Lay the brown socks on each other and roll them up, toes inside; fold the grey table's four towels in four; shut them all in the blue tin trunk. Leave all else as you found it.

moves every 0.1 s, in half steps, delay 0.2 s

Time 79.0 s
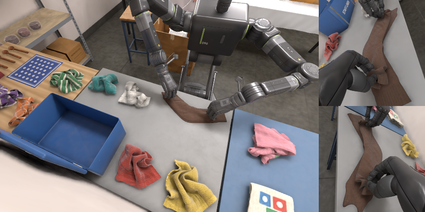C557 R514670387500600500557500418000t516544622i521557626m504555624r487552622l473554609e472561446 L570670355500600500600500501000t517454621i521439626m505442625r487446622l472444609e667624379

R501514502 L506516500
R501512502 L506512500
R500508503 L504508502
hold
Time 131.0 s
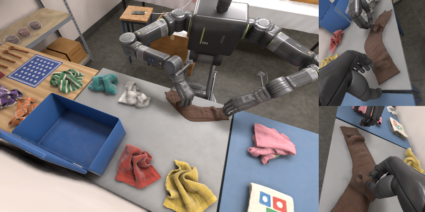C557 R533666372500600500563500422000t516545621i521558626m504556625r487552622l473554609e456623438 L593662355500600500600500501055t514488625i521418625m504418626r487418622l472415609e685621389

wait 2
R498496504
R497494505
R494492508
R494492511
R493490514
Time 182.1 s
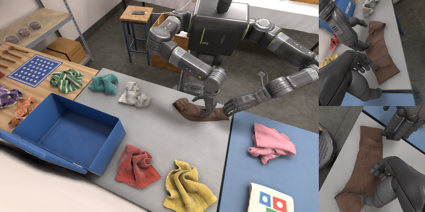C557 R550662363456586527573552455060t515510624i521584625m504584625r487584622l473587609e490596408 L593662355500600500600500501055t514488625i521418625m504418626r487418622l472415609e685621389

R485492513484500472500
R484492512482500470500
R485492510481502472500
R485494510481502472500
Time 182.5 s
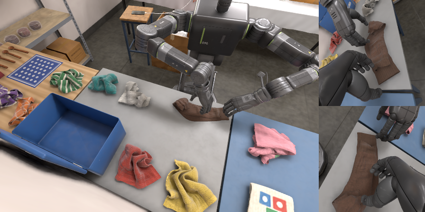C557 R548660364472594517580533450060t515509624i521584625m504584625r487584622l473587609e480598413 L593662355500600500600500501055t514488625i521418625m504418626r487418622l472415609e685620389

R485492510482500470500
R484494512484500472500
R484494512484500472500e452528549
R485494510481500472500
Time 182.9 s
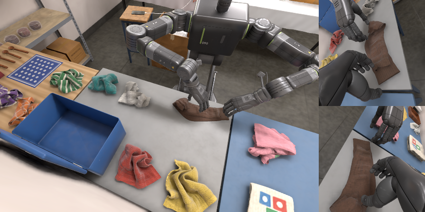C557 R546659365492600505584509447060t515509624i521584625m504584625r487584622l473587609e468604422 L593662355500600500600500501055t514488625i521418625m504418626r487418622l472415609e685620389

R485496510482500473500
R487496509485500476500
R491496508489500481500
R494498505492500488500
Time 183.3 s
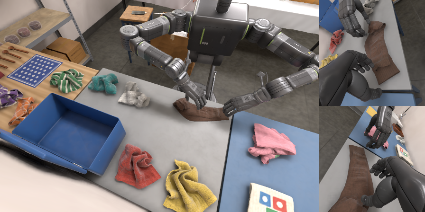C557 R543659366514599491584484448060t515509624i521584625m504584625r487584622l473587609e457611435 L593662355500600500600500501055t514488625i521418625m504418626r487418622l472415609e685621389

hold
R500498503499500498500
hold
hold
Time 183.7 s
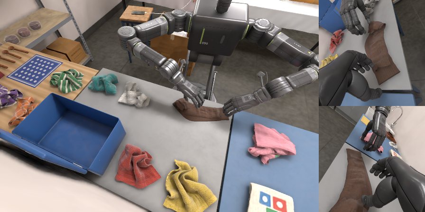C557 R542658367521597486582475449060t515509624i521584625m504584625r487584622l473587609e455614438 L593662355500600500600500501055t514488625i521418625m504418626r487418622l472415609e685621389

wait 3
R501498502
hold
R501498502
hold
hold
R497498505t500505500i500495500m500495500r500495500l500494500
R492500509499504498500
R486504515497508497500t500505500i500495500m500495500r500495500l500494500
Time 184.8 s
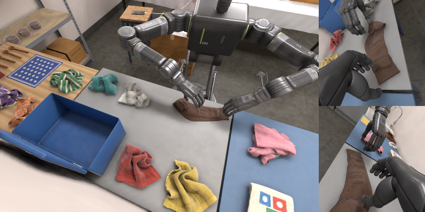C557 R543658367521597486582475449058t515510624i521583625m504583625r487583622l473585609e455614438 L593662355500600500600500501055t514488625i521418625m504418626r487418622l472415609e685621389

R483508520496512495500t500504500i500495500m500495500r500495500l500496500
R478508524496514495500t500504500
R475508527495514494500t500502500i500499500m500499500
R475510527495514494500t500507499i500497500m500499500
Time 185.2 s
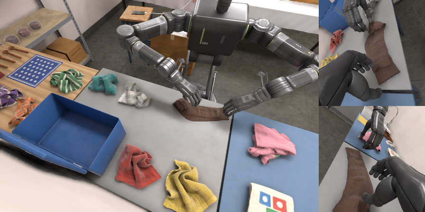C557 R540660369522596483578472444046t515516624i521577625m504577625r487577622l473579609e453614442 L593662355500600500600500501055t514488625i521418625m504418626r487418622l472415609e685621389

R475510527496516495500t500501500i500499500
R475510527496516495500t500504500i500497500m500498500e484502546
R475508527495516494500t500498500i500501500m499500500e487502546
R475510527495516494500
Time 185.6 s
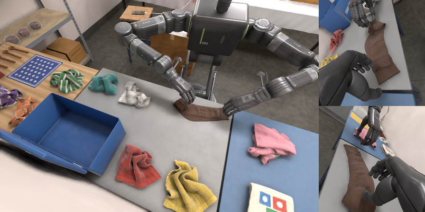C557 R535662374524594477571467437040t515520624i521574625m504576625r487576622l473578609e449616451 L593662355500600500600500501055t514488625i521418625m504418626r487418622l472415609e685621389

R475512527496516495500m500501500
R477508522496514495500
R480508520496512495500
R485504516497510497500
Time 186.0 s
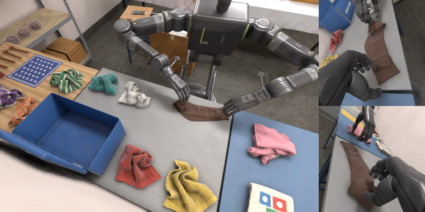C557 R529664379525593471561462430042t515518624i521575625m504576625r487576622l473578609e446618463 L593662355500600500600500501055t514488625i521418625m504418626r487418622l472415609e684621389

R489502512499506498500
R495500507
hold
hold
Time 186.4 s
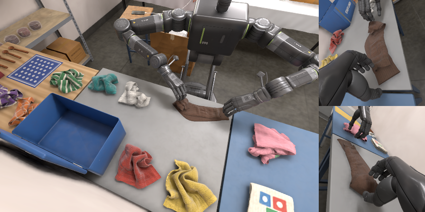C557 R526665382525592469557460428042t515518624i521575625m504576625r487576622l473578609e445619467 L592662355500600500600500501055t514488625i521418625m504418626r487418622l472415609e684620389

R501498502
hold
R501498502t500495500i500505500m500505500r500505500l500505500
R501500502
R503504500501502502500
R502508499503502503500m500501500
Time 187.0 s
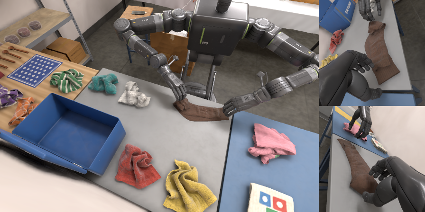C557 R526665382525592469557460428048t515516624i521578625m504579625r487579622l473581609e445619468 L592662355500600500600500501055t514488625i521418625m504418626r487418622l472415609e684620389

R502512499504500505500
R502514499505500506500
R503514497507502505500
R503512497505502503500
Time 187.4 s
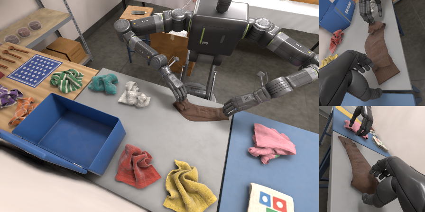C557 R526668381522593471557463427052t515513624i521580625m504581625r487581622l473583609e445620466 L593662355500600500600500501055t514488625i521418625m504418626r487418622l472415609e684620389

R503514497505500503500
R502514499507500505500
R503512497505502506500
R502512499504502505500
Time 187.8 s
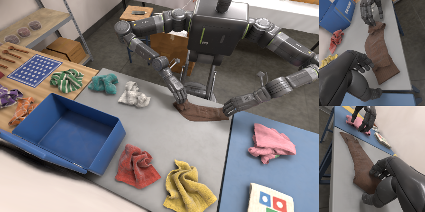C557 R527671380519595475558469425052t515513624i521580625m504581625r487581622l473583609e446621462 L593662355500600500600500501055t514488625i521418625m504418626r487418622l472415609e684620389

R502510499503500503500
R500506500504500502500
R503502500
hold
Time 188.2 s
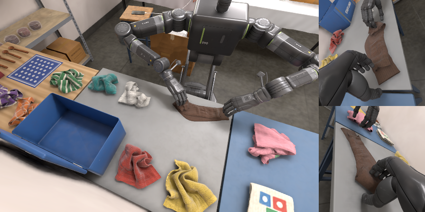C557 R527674380517596478558472423052t515513624i521580625m504581625r487581622l473583609e447621460 L593662355500600500600500501055t514488625i521418625m504418626r487418622l472415609e684620389

hold
hold
R501498502497500500500t500502500i500499500r500495500l500495500
R502498499t500508500i500496500m500498500r500494500l500494500
R502498499497500497500t500504500i500495500m500495500r500496500l500496500
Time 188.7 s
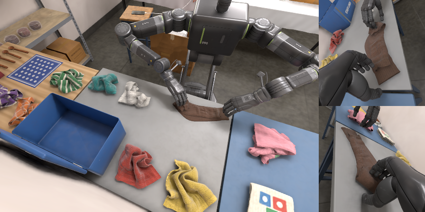C557 R527674380517596478558473423052t515513624i521580625m504581625r487581622l473583609e447621460 L593662355500600500600500501055t514488625i521418625m504418626r487418622l472415609e684620389

R503498497497500497500t500504500i500495500r500497500l500497500
R504500499496500498500t500502500i500496500m500495500
R504500499496500498500t500504500i500498500m500499500r500496500l500496500
R503500500495500497500t501513498i500494499m500497499r500496500l500496500
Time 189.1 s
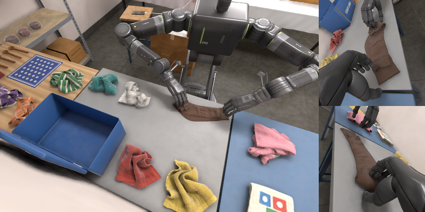C557 R528674379518595476558470424040t515519624i521574625m504575625r487574622l473576609e447622460 L593662355500600500600500501055t514488625i521418625m504418626r487418622l472415609e684620389

R502500499495500497500t500503500i500496500m500496500r500495500l500496500
R502500499495500497500t500501500i500496500
R503500497493500495500t499500501i500497501m500496501r500496500l499496500
R504500499493500495500i500496500m500496500
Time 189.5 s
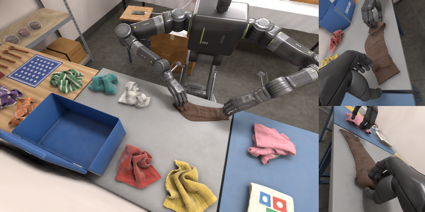C557 R528674379520594473557466425030t516526624i521570625m504572625r487570622l473572609e447623461 L593662355500600500600500501055t514488625i521418625m504418626r487418622l472415609e684620389

R503500500492500494500t500503500i500495500m500495500r500496500l500495500
R503500500492500494500t500504500i500496500m500495500
R502500499491500492500t500504499i500497499m500499499r500495500l500496500
R502500499488500492500t501515496i500492498m500496499r500495500l500496500
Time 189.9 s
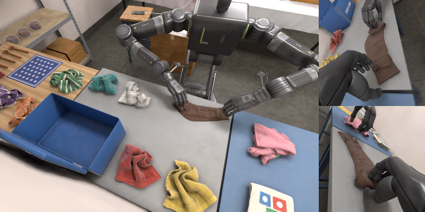C557 R529674378523592468556460427023t515528624i521565625m504567625r487565622l472567609e447625462 L593662355500600500600500501055t514488625i521418625m504418626r487418622l472415609e684620389

R502500499488500492500t502524492i500487496m500494498l500496500
R501500502492500494500t503523491i499488496m500493498
Rt502517493i499489496m500495498r500498500l500498500
Rt502514494m500495499r500497500l500498500
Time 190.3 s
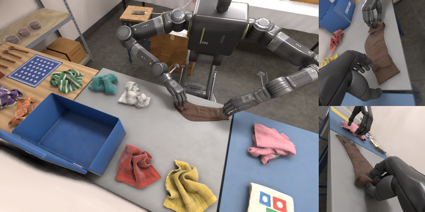C557 R529675377528588462553452430005t516541621i521560624m504562624r487560622l473562609e447629465 L593662355500600500600500501055t514488625i521418625m504418626r487418622l472415609e684620389

Rt502515494i500488496l500498500
Rt503517493i500486496m500494499r500497499l500498500
Rm501494498l500498500
Rt502518492i499485495m501493497r500497500l500498500
Ri499484494l500498500
Rt502519491m500493497
